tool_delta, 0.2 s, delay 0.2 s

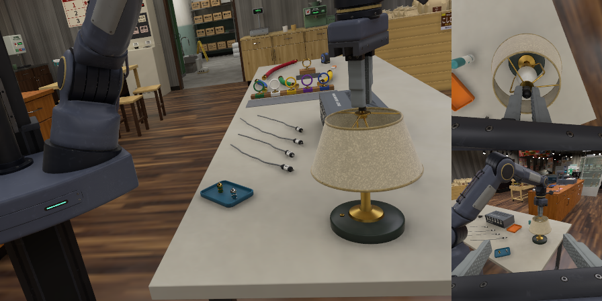R -377 -46 418, 88 17 44, 45 -5 -89, 110. L 194 151 593, 0 100 0, -66 0 -75, 13. Camera 1141, -5 33 94, 99 15 0

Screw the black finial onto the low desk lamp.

R500500500500500500500 L500500500500500513487
